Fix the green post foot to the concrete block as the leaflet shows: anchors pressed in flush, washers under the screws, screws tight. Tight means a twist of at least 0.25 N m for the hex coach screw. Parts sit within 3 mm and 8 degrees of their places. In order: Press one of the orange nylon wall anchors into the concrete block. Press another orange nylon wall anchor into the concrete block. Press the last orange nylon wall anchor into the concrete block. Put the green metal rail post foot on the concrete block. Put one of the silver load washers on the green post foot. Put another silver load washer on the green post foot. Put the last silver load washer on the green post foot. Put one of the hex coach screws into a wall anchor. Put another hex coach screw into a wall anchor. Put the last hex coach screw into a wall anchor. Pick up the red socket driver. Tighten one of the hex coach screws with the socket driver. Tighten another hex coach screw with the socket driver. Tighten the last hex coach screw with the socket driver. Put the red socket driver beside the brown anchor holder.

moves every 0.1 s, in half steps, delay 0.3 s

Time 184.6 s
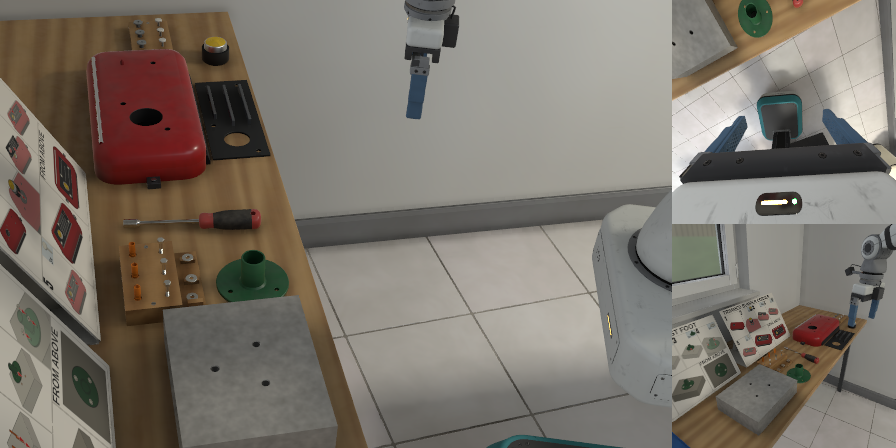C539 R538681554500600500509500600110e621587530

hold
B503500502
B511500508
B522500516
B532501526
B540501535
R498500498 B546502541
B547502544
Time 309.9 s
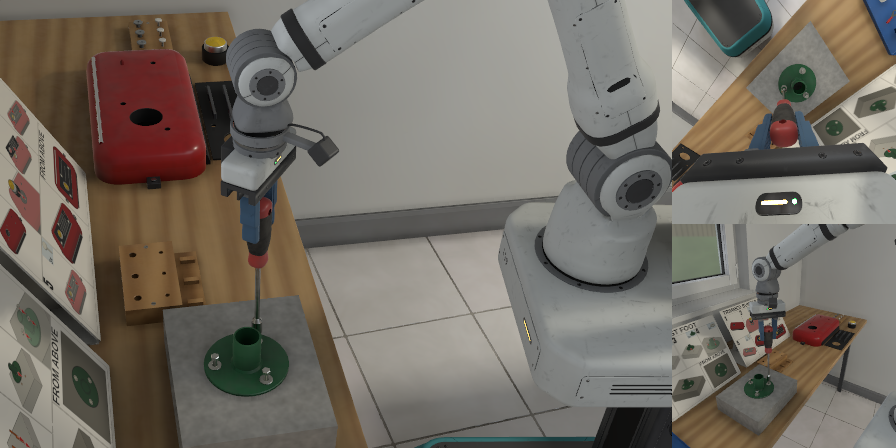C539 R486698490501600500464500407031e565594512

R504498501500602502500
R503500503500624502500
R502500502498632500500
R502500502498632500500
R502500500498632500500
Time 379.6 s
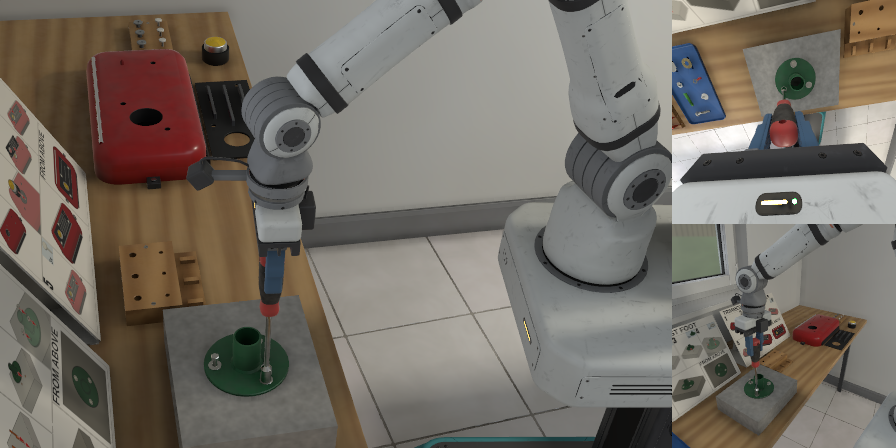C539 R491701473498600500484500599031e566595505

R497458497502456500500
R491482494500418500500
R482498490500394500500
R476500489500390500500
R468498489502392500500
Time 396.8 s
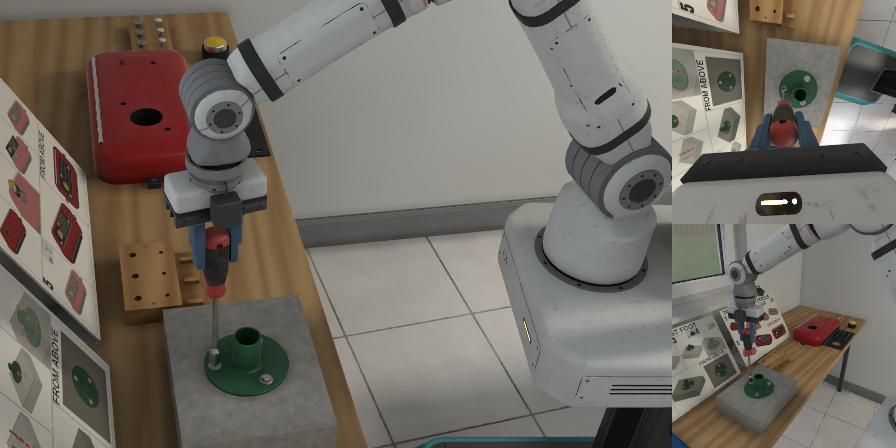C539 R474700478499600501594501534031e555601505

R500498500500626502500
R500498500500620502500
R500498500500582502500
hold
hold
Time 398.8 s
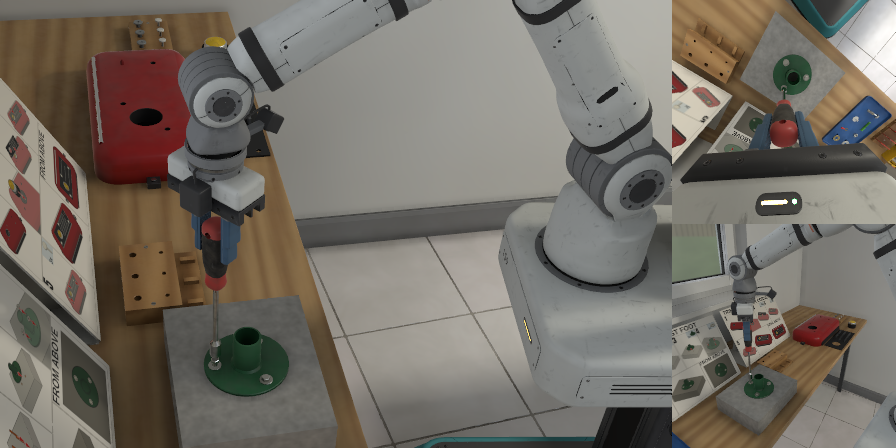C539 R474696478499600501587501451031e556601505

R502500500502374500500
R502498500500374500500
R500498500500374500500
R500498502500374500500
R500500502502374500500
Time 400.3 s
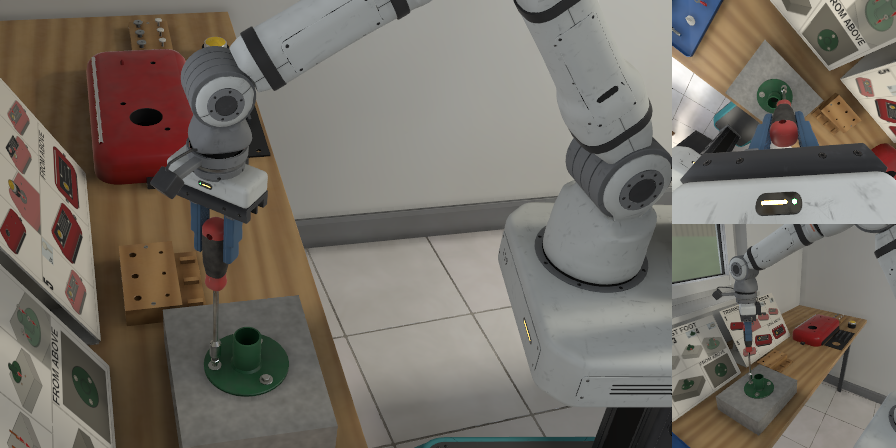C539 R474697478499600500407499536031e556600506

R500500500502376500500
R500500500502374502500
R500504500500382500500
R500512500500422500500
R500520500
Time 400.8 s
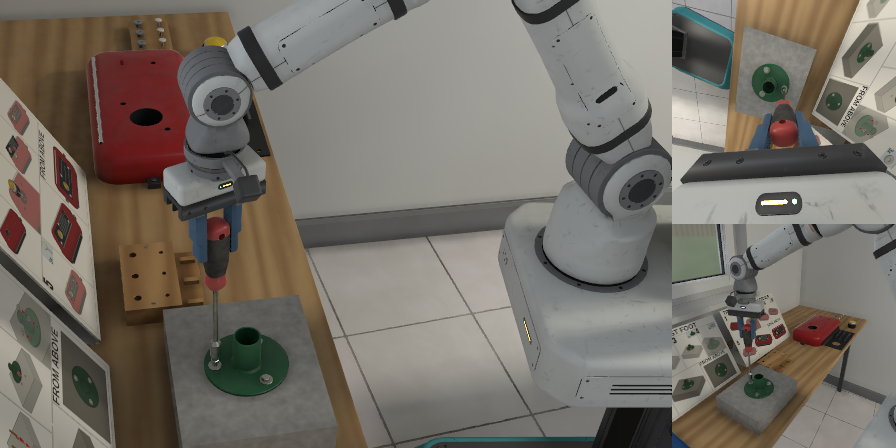C539 R474697478500600499418499442031e556601506

R500514500500504500500
R500506500500528500500
R500500500500566500500
R502498500500602500500
R502498500500624500500
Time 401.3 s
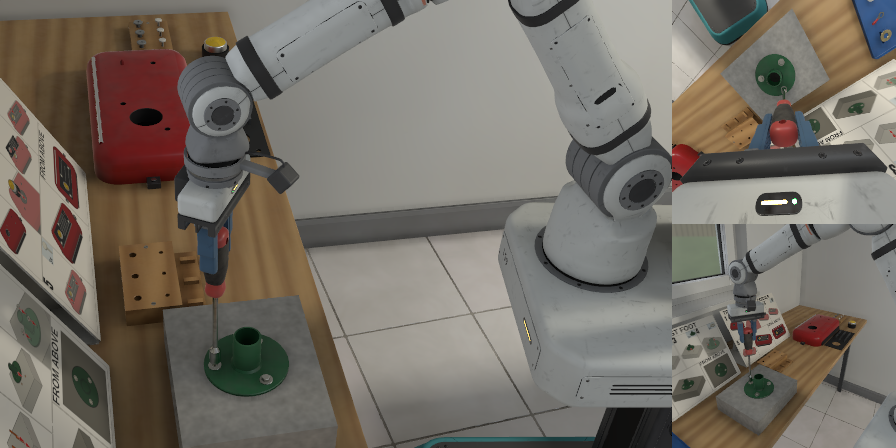C539 R474700478500600500470500405031e554602505

R502498502498632502500
R502498500500634500500
R500498500500634500500
R500498500500632500500
R502498500498632500500
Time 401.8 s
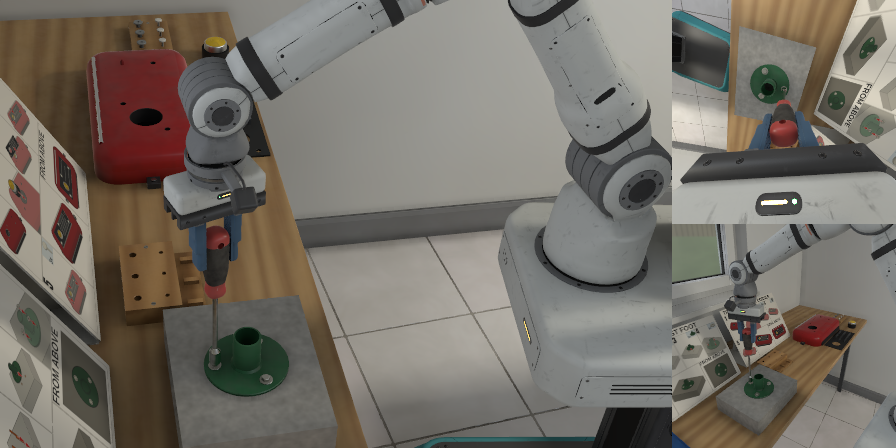C539 R474700478499600499410499456031e555601506

R502498500498632502500
R502498500500632500500
R500498500500632500500
R502498500498634500500
R502498500498634502500
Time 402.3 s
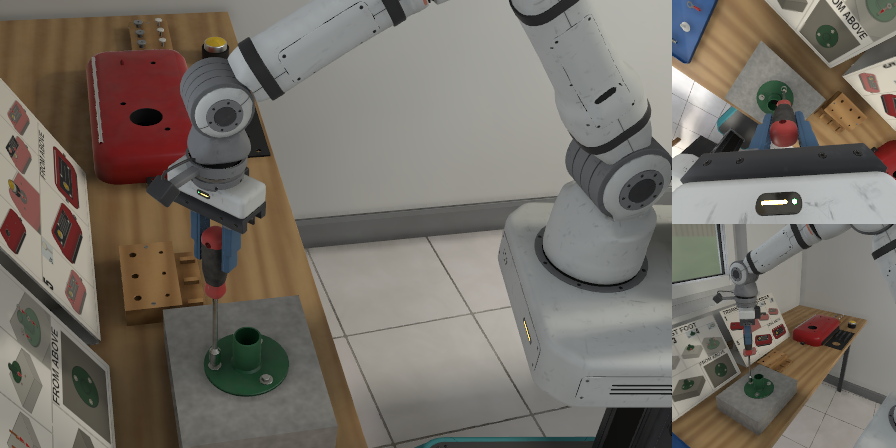C539 R474700478499600500414499551031e555601505

R502498500500632500500
R500498500500632500500
R500498500498632500500
R502498500498632502500
R502498500500632502500
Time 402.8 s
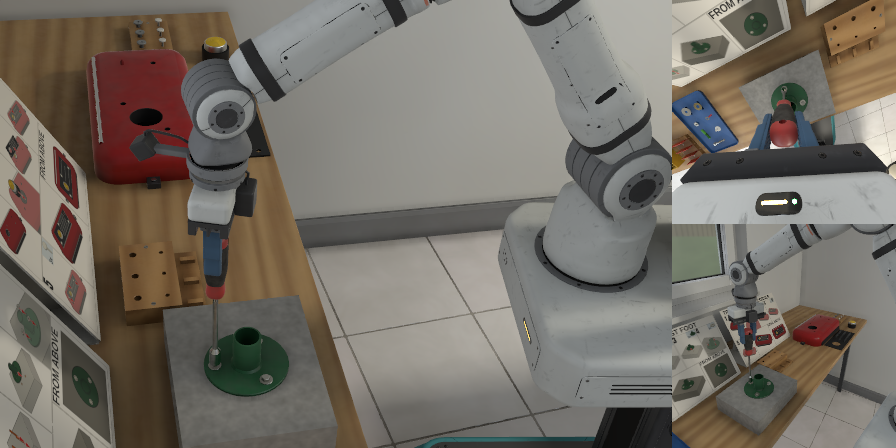C539 R474700478498600500518500598031e555601505

R500498500500634500500
R500498500500634500500
R500498500500632500500
R502498500500632502500
R502498500500632502500
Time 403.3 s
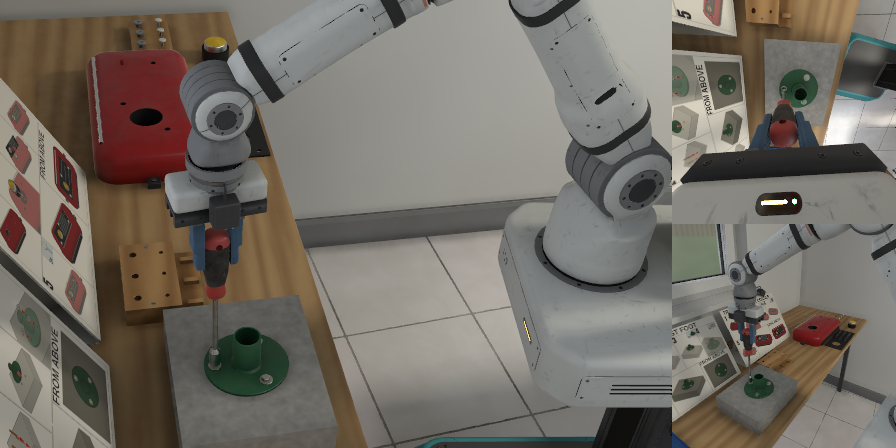C539 R474700478499600501596501528031e555602505

R500498500500624500500
R500498500500584500500
hold
hold
hold
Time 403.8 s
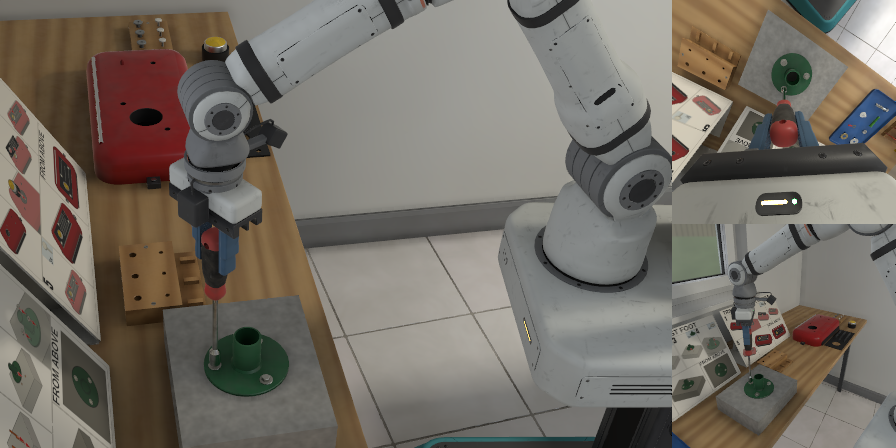C539 R474700477500600501569501428031e554602505

R500498500500490500500
R500496500500478500500
R502486500500480500500
R502476500500482500500
R502480500500450500500
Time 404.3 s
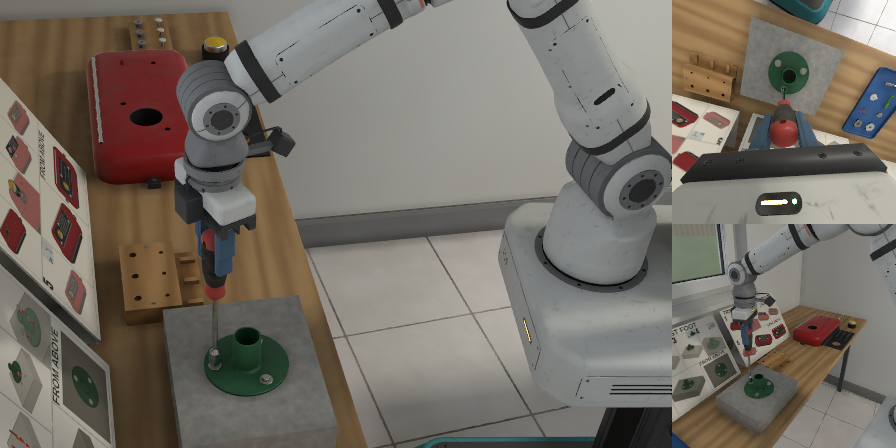C539 R474700477500600501560501420031e554602505

R500492500500408500500
R500500500500384500500
R500498500500380500500
R502498500500380500500
R502498500500378500500
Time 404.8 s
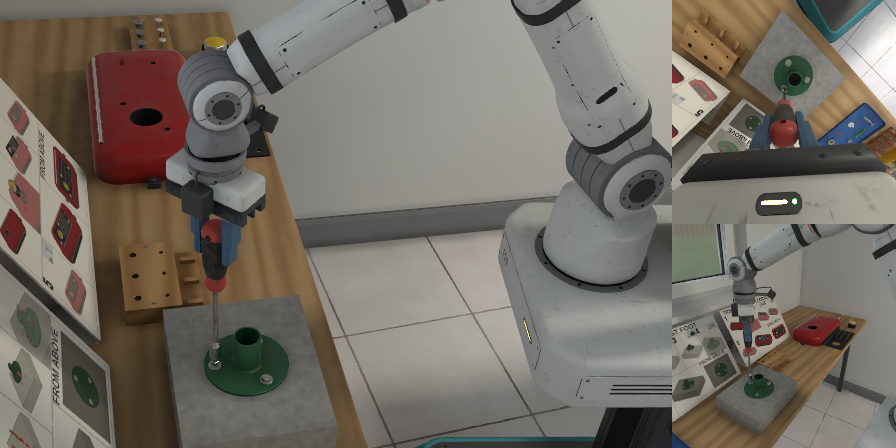C539 R474697477499600501591501459031e555601505

R500500500500378500500
R500500500502380500500
R500500502502380500500
R502498500500378500500
R502498502500378500500
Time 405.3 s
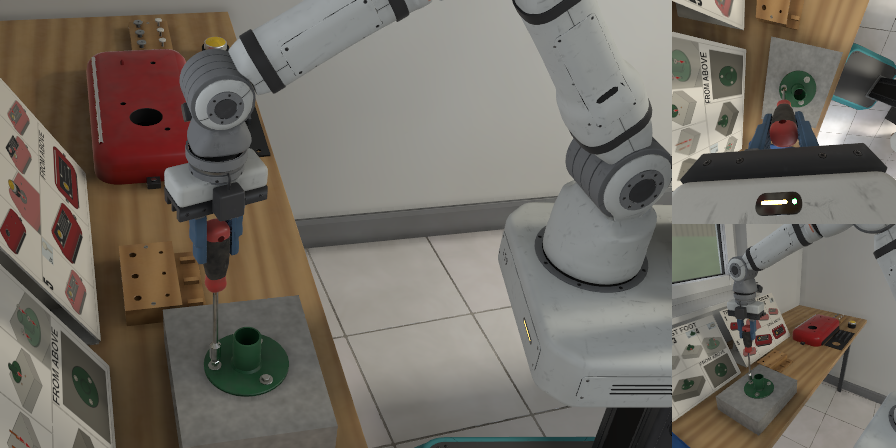C539 R474697477499600500581501559031e556601505

R502498500500380500500
R500498500502380500500
R500498500502380500500
R500498500502378500500
R500500500500378500500
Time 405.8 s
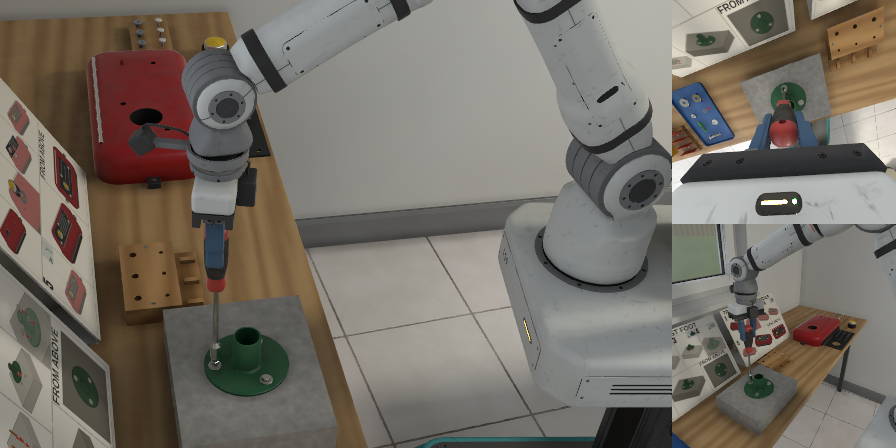C539 R474697478498600500489500599031e556600506

R500500502500378500500
R500500502500380500500
R500500500502380500500
R500504500502388500500
R500512500500426500500
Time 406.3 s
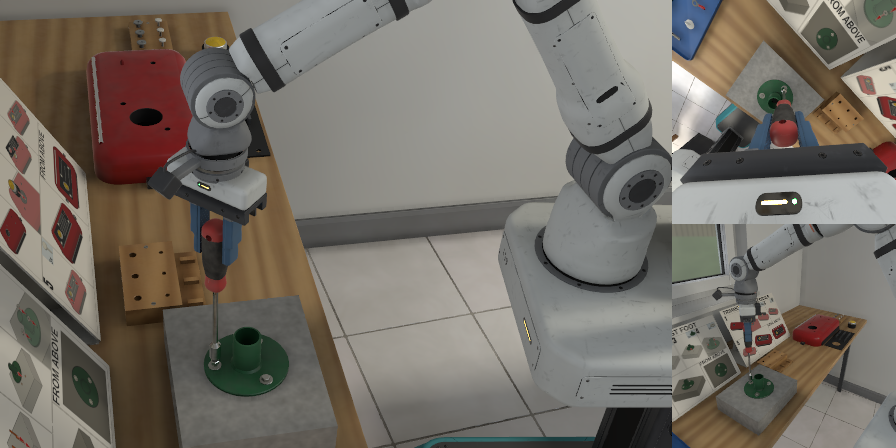C539 R474697478499600499408499539031e556600506

R500518500
R500514500500504500500
R500506500500526500500
R502500500500564500500
R502498500500598500500
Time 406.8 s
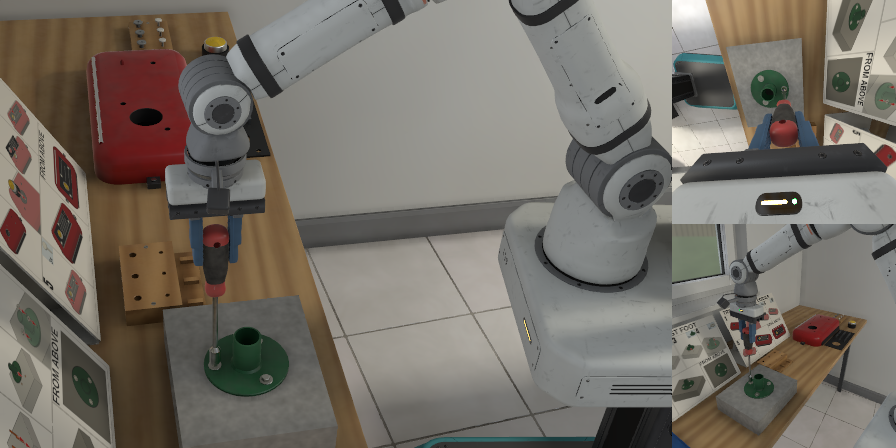C539 R474700478499600499403499477031e555601506

R502498500500620500500
R502498500500626500500
R502498500498628500500
R502498500498628500500
R502498500500628500500
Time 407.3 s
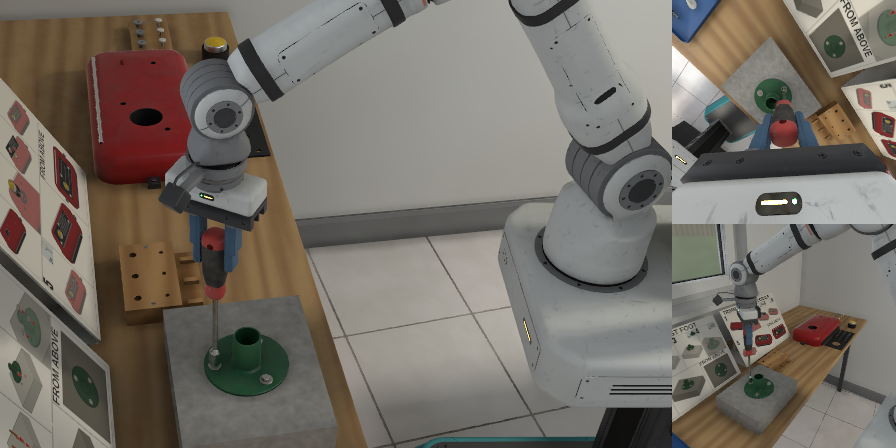C539 R474700478499600500410499544031e555601505

R502498500500628500500
R500498500500628500500
R500498500498628500500
R500498500500628500500
R502498500500628500500
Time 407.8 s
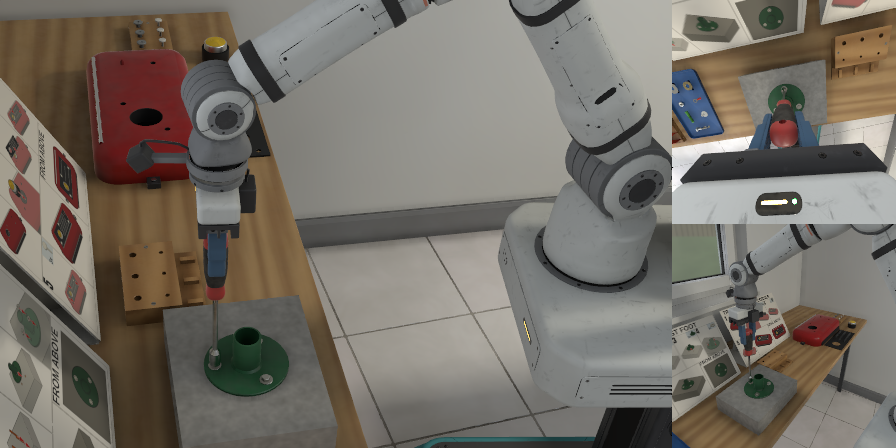C539 R474701478498600500495500600031e555601505

R502498500500628500500
R502498500500628500500
R500498500500626500500
R500498500500626500500
R500498500500628500500
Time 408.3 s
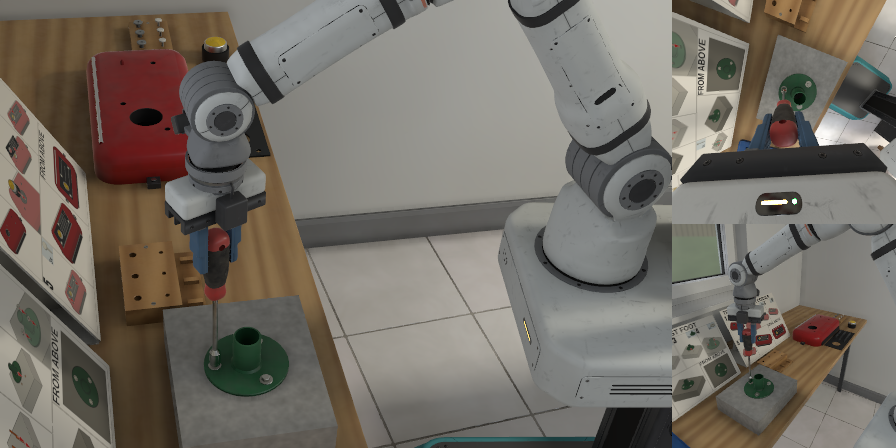C539 R474701478499600501585501553031e555601505

R502498500500628502500
R502498500500628502500
R500498500500620500500
R500498500500580500500
R502498500500536500500
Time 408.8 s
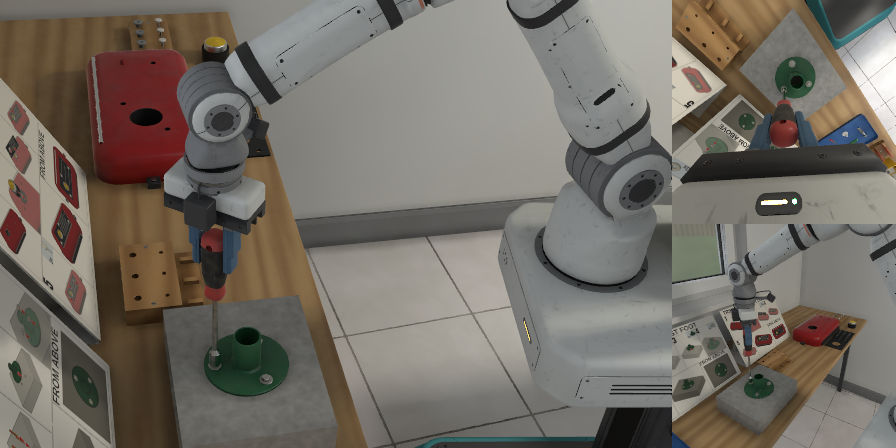C539 R474701477500600501592501461031e554602505

R502498500
R502498500500506500500
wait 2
R500498500
R500498500500502500500
R500498500500490500500
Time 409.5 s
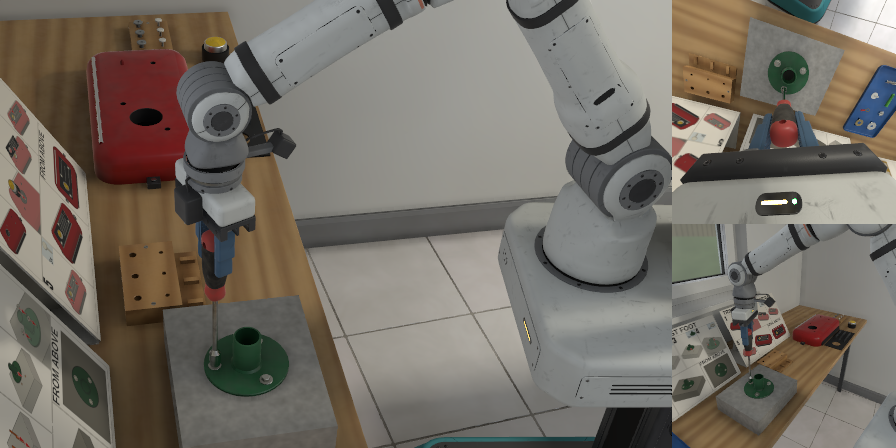C539 R474701478500600501558501419031e554602505

R502496500500478500500
R502486500500480500500
R502476500500482500500
R500480500500448500500
R500492500500404500500
R500500500500380500500
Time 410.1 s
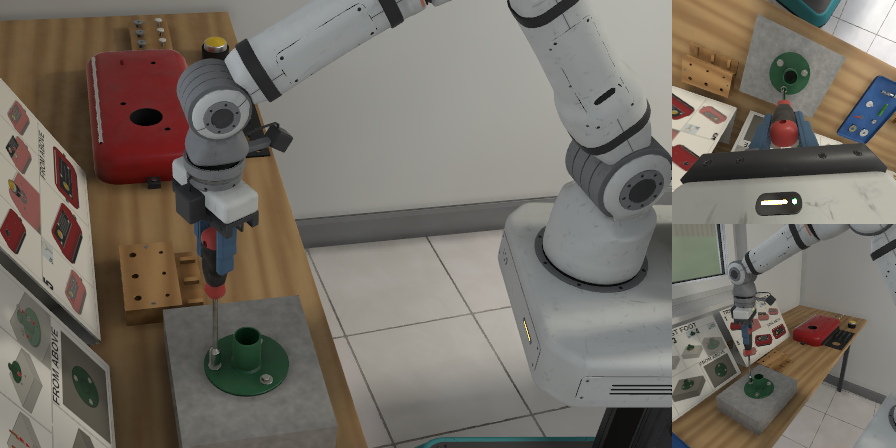C539 R474699478500600501567501426031e554602505

R500498500500376500500
R502498500500374500500
R502500500500374500500
R502500500500374500500
R500498500500374500500
